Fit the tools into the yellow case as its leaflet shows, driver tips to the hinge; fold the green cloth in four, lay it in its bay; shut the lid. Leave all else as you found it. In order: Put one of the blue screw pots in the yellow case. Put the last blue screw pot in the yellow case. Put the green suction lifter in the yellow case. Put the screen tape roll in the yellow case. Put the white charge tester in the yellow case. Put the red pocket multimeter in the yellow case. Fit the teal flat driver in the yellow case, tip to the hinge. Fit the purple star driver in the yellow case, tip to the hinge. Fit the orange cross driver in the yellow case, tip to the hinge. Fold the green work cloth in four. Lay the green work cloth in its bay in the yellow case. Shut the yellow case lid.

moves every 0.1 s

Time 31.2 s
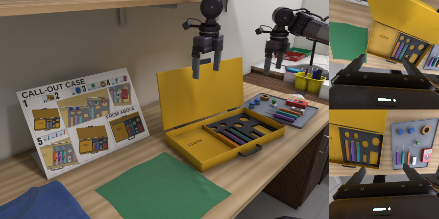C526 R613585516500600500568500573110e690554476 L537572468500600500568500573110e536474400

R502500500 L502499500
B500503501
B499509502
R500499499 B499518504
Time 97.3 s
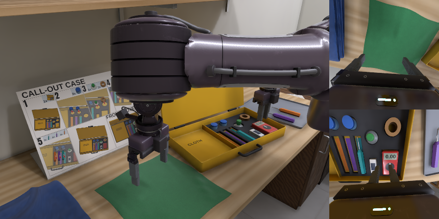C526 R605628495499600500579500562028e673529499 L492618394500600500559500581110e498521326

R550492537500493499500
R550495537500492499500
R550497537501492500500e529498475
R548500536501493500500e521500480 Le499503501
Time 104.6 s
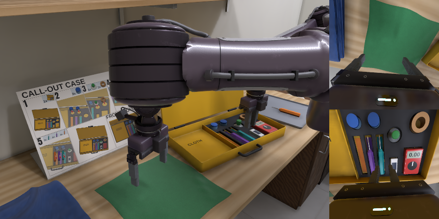C526 R590630484500600501582500557025e654532506 L491618394500600500559500581110e498522326

R549490540500495500500
R549491540500495499500
R549493539500495499500
R548495539500495500500
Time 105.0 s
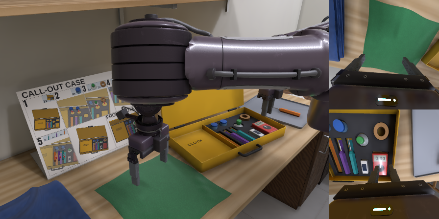C526 R611626502500600500577500563028e679528495 L492618394500600500559500581110e498522326

R549496539501495500500
R549497539501495499500e525499479 Le499500502
R549497539500495499500e518501483
R549498539500495500500e513500487
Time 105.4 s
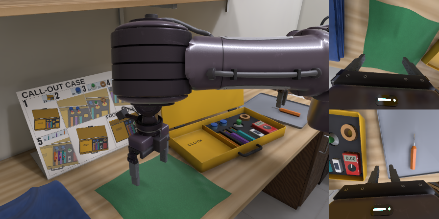C526 R633625520500600500572500569028e691527485 L492618394500600500559500581110e498522326

R548500538501495500500e508499492
R545504535501496500500
R536510528501497499500
R519517515
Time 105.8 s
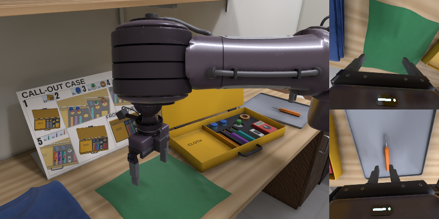C526 R653628536500600500568500573028e693526483 L492618394500600500559500581110e498522326

R505518504
R500510499
hold
hold
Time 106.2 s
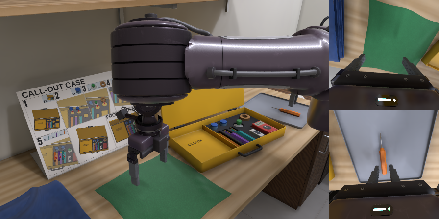C526 R654633537500600500568500574028e692526485 L491618394500600500559500581110e498522326

hold
hold
R500511499
R500522498
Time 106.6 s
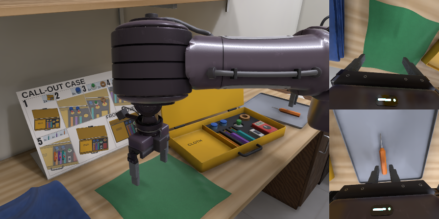C526 R654635537500600500568499574028e691526486 L492618394500600500559500581110e498522326

R499524498
R500521499
R500512499
hold
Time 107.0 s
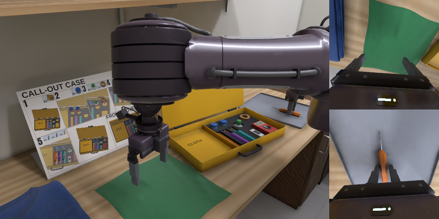C526 R654644537501600500568499574028e687527490 L492618395500600500559500581110e498522326

hold
R500498499500500501487
hold
R500499499500500500500
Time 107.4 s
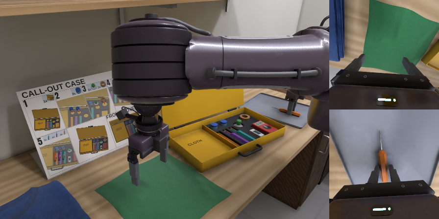C526 R654644537500600500568500574024e687527489 L492618394500600500559500581110e498522326

hold
hold
hold
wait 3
R498482497
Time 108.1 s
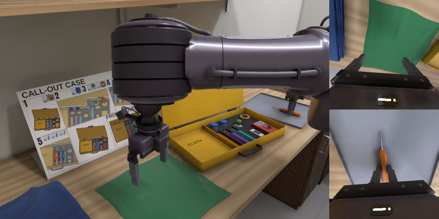C526 R654643537500600500568500574019e687527489 L492618394500600500559500581110e498522326

R493467493
R479468481500502500500e510501491
R462475468500503500500e504503496
R454482463500504500500e497502504
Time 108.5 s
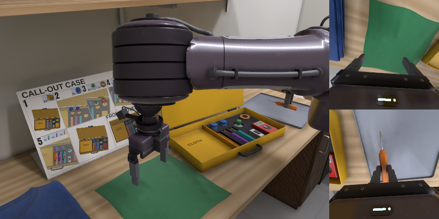C526 R644631529500600501569500572019e692527485 L492617394500600500559500581110e498522326

R452488461500504500500e490502510
R451492460499504500500
R451493461499505500500
R452494461500505500500
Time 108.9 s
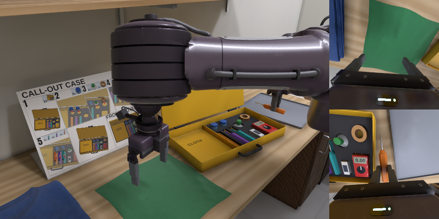C526 R620627510500600500575500566019e686527491 L492618394500600500559500581110e498522326

R451496460500505500500
R451498459500505500500
R451500460500504501500e450502526
R451501461500504501500
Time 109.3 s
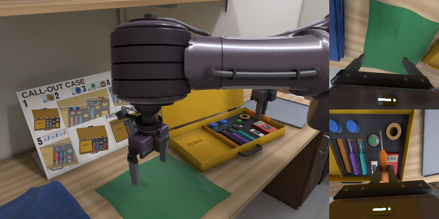C526 R598627492500600501579499561019e667529502 L491618394500600500559500581110e498522326

R451502461500505500500
R452505460499505500500
R453508462500505501500
R461515467500504501500
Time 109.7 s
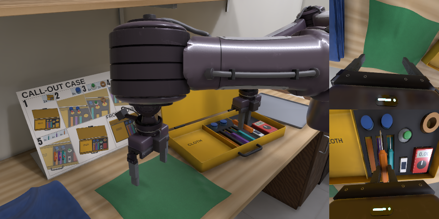C526 R579629477501600501583499555019e639532507 L491618394500600500559500581110e498522326

R469521474e461530494
R483522485e481531493
R496520495e493519495
R501511501
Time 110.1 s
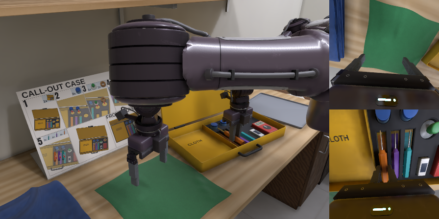C526 R570640470500600500584500554019e628543505 L491618394500600500559500581110e498521326

R502503501
hold
hold
R499500499500501500500
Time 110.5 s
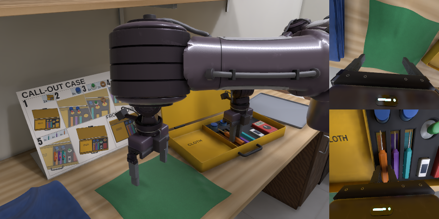C526 R570640470500600500584500554019e629543505 L491618394500600500559500581110e498522326

R497501499
R498504500
R500506500
R502505498
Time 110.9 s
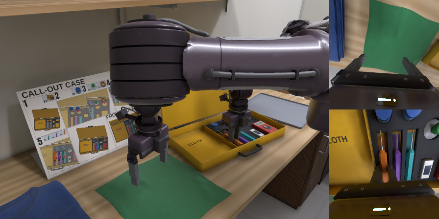C526 R569642470500600500584500554019e628544505 L491618394500600500559500581110e498522326

R503502496
hold
hold
hold
R503499499
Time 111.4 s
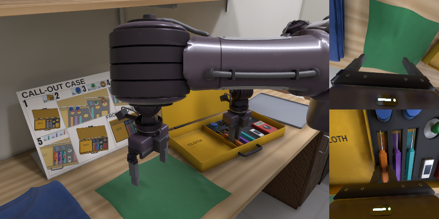C526 R569642470500600501585500553019e628544504 L491618394500600500559500581110e498522326

R504498499
R502499500500499500500
R501500500
R501501500500500500500
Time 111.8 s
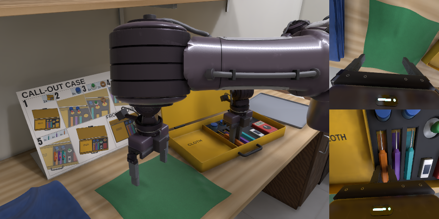C526 R570642470500600500584500554019e628544505 L491618394500600500559500581110e498522326

hold
hold
R501500500500500500510 L501501508500512500500
R501498500500500500506 L502502516500524500500
R501486499 L503502519500528500500
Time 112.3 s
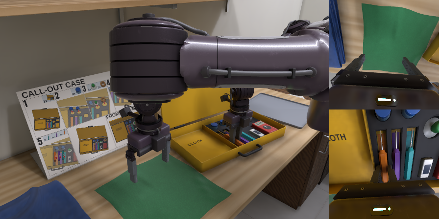C526 R570642470500600500584500554019e628544505 L491618397500600500569500572110e497521330

R501473497500499500500e502496501 L502502519500528500500
R504472486500492500500e498494501 L502502518500528501500
R506478474500484500500e488488501 L502501518500528501500
R506484468501480500500e479483501 L502501518500527500500
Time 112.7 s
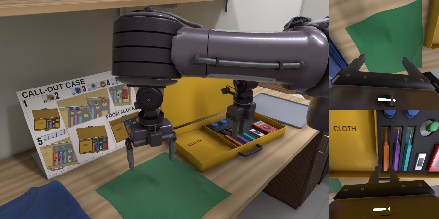C526 R571632466500600500579500561025e627541505 L492619405500600499593500536110e497520339

R507489466500477500500e474481498 L502502518500527500500
R508492466500476499500e472485496 L501503518500528500500
R508493467500476500500e471486493 L502502519501528500500
R508494468500477500500e470487491 L502502519501527500500
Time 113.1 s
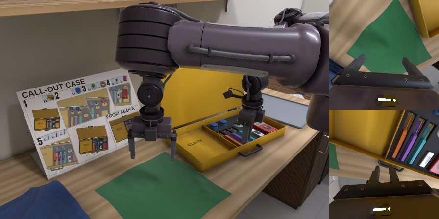C526 R574627451500600500553500585025e615533504 L492621414500600499600500494110e497519348

R507495472500480500500e475492492 L502502518500527500500
R504497483500489500500 L502502518500528500500
L502501519500528501500
L502502519500528501500e506496523
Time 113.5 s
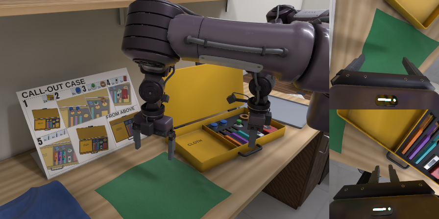C526 R576626441500600501531499595025e608531501 L493622422501600499588499452110e499518358

L503502519501528500500e507495523
L502502518501527500500
L502502517500527500500
L502502518500528500500
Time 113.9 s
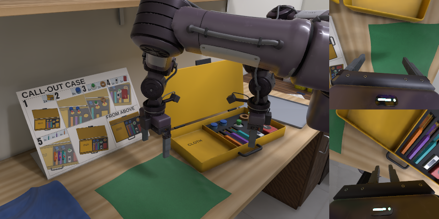C526 R576626441500600500532500595025e608531501 L493623432500600500555500417110e502516368

R501500499 L502502518500528500500
L502501519501527500500e509506521
L502501518501527501500e509506519
L502502517500528501500e510508520
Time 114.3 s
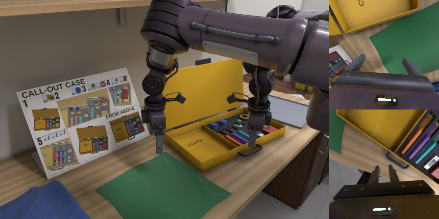C526 R576626441500600500532500595025e608532501 L494625441500600500515500401110e505517376

L502502518500528500500e511510521
L502502519500528500500e511507520
L502502516501526500500e511509517
L502501510501516500500e505509509
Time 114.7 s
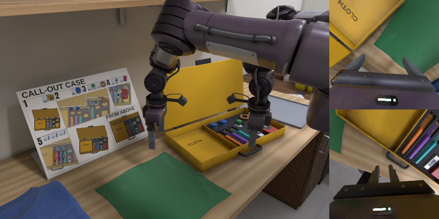C526 R576626441500600500532500595025e608532501 L494626449500600500473500404110e510520384

hold
hold
hold
hold
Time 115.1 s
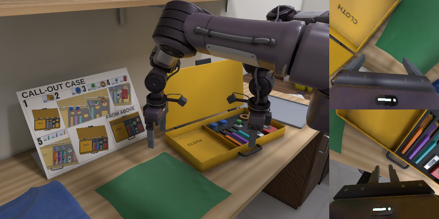C526 R576626441500600500532500595025e608532501 L495626450500600500469500405110e510521384

hold
L501499498
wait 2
L501499498
B499505497
B498513490
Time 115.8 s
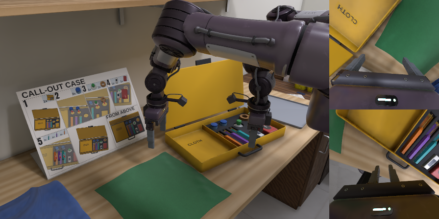C526 R576626441500600500532500595025e608532501 L495626450500600500468500405110e509521384

L500499497500500500500 B497523483
B496532477
B495540472
B494546467
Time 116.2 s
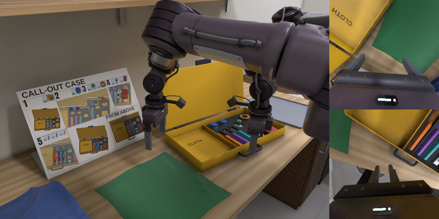C526 R574626432500600500538500592025e610532489 L493626446500600500462500407110e503521379

B493552462
B493558458
B493562455
B493564454
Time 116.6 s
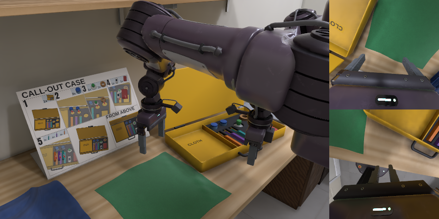C526 R569626418500600500548500587025e612532467 L491626441500600500452500412110e492521372

B493564453
B493564453
B493563454
B493560457
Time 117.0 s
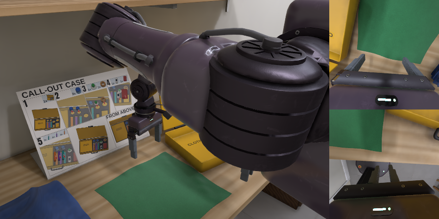C526 R559626398500600500562500578025e610532443 L485626433500600500438500421110e478521366

L500499499 B494556460
B494551463
B495543468
B495536474
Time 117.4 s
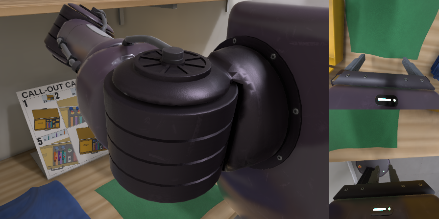C526 R549626384500600501571499571025e606532424 L480626428500600500430500429110e466521363

B496528480
B497519486
B499510493
hold
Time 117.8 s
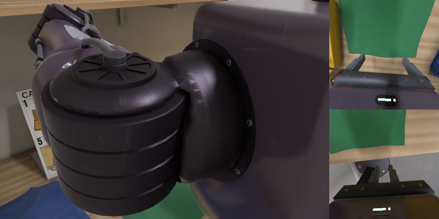C526 R545626379500600501574499567025e603532416 L478626426500600500426500432110e460521362

hold
hold
hold
hold
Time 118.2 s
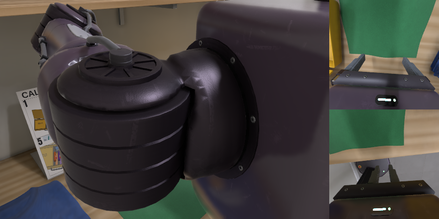C526 R546626380500600500574500567025e603532416 L479626427500600500426500432110e460521362

hold
hold
hold
hold
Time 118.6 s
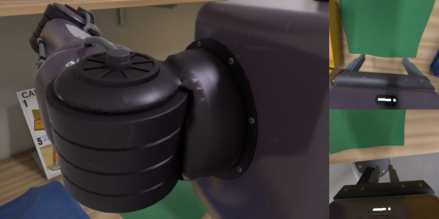C526 R546626380500600500574500567025e603532416 L479626427500600500426500432110e460521362

R487498502500500500514 L505504504500500500460
R472496505 L509510508500501500460
R461497508 L506516506500501500460
R455500510 L501517501
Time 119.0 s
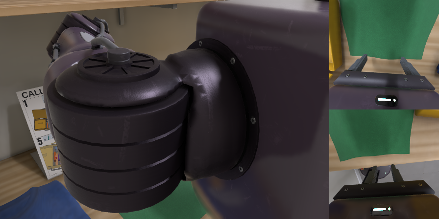C526 R532625383500600500574500567039e594532417 L481631430500600499426500433090e465525364

R459506509 L500511499501500500460
R468512506 L500502498501500500460
R483516503e484507497 L500498498500500500472
R496517500e494508498
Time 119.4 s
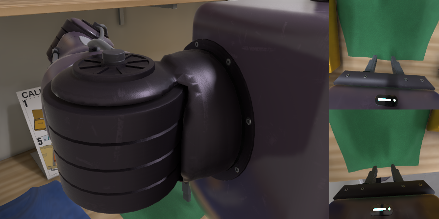C526 R521631386500600500574499567039e582534415 L481633430500600500426500433040e466527365

R501511499e499506499
Re501502500
hold
hold
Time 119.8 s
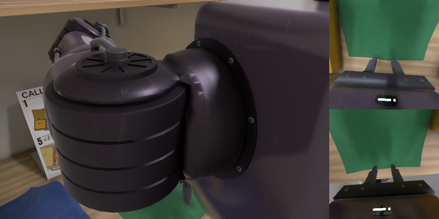C526 R521633386500600500574500567039e582536415 L481633430500600500426500433040e466527365

R501509500 L501509499
R501519501 L502519499e509522502
R502523500 L502523499
R501522500 L500522499
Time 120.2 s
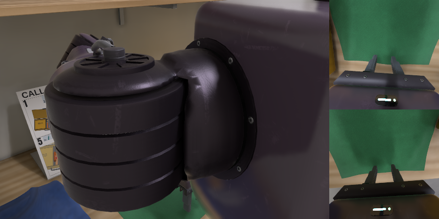C526 R521641386500600500574500567039e581540414 L481641430500600500426500433040e468533365

R501518499 L500518499
R501513499 L500512498
R500506499 L500506498
hold
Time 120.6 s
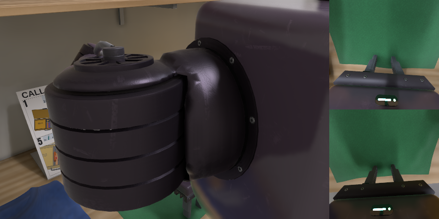C526 R521646386500600500574500567039e581543413 L481646430500600500426500433040e471538365

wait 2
R500502499500500500490 L500502498500500500490
R500502499500500500490 L500502498500500500490
R500501499500500500490 L500502498500500500490
hold
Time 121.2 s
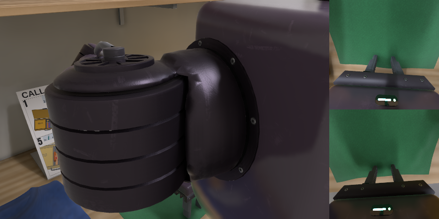C526 R521646386500600500574500568039e581543413 L481646430500600500426500433032e471538365

L500502498500500500490
R501502499500500500490 L500502498500500500490
R501502499500500500490 L500502497500499500490
R501501499500500500490 L500502497500499500490
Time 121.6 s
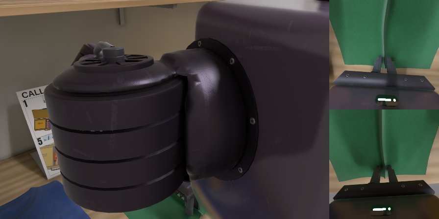C526 R521646386500600500574500567020e581543413 L481646430500600501426500432013e471538365

R501501499500500500490 L500502497499500500494
R501502499500500500495 L501502497499500500494
R501502499500500500495 L501502497500500500500
hold
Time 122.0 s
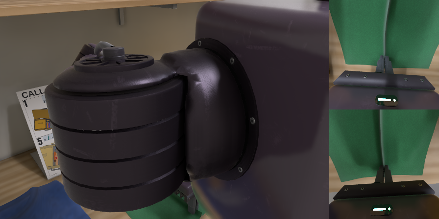C526 R521646386500600500574500567002e581543413 L481646430500600500426500432002e471538365

hold
hold
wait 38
R500487499e499490502 L501488498
R501472499 L501473498
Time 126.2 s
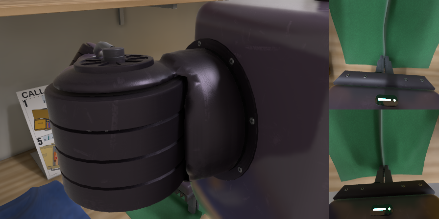C526 R522644386500600500574500568002e581541414 L482644430500600500426500432002e470536365

R503465501 L502464501
R506465502 L505464501
R507466505 L508465504
R509468508e511478503 L509467506
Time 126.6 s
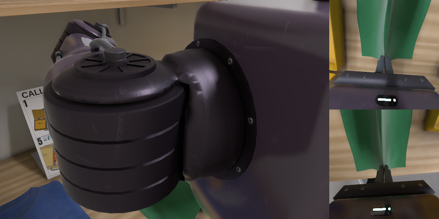C526 R523628388499600500574500567002e586533416 L483629432500600500426500432002e467527365

R511468509e512470503 L511468508
R512468509e514469501 L511469509
R513470509e517472500 L512469509
R513471510e514470497 L513470509
